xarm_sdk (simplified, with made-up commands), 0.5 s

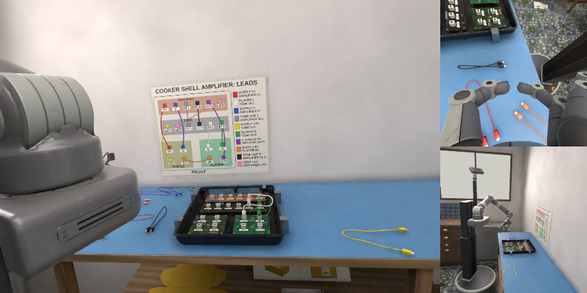R 367 291 112, -1 -65 -76, -99 -8 8, 13, tips 0 -19 158, 30 123 159, 0 17 160, -30 125 157. Base. Camera -128 -424 437, 85 50 -19, 49 -87 -8
arm.set_servo_cartesian([367.0, 290.6, 112.2, 173.6, -40.5, -81.2])
arm.set_gripper_position(73)
arm.move_thumb(0.0, -19.4, 158.3)
arm.move_index(30.3, 122.7, 158.8)
arm.move_middle(0.0, 16.9, 160.2)
arm.move_ring(-30.3, 124.6, 157.1)
base.move(0.0, 0.0, 0.0)

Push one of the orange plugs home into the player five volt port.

arm.set_servo_cartesian([325.7, 369.9, 63.4, 171.3, -41.0, -57.4])
arm.set_gripper_position(70)
arm.move_thumb(0.0, -19.2, 158.3)
arm.move_index(30.3, 125.0, 157.3)
arm.move_middle(0.0, 16.9, 161.0)
arm.move_ring(-30.3, 124.8, 157.3)
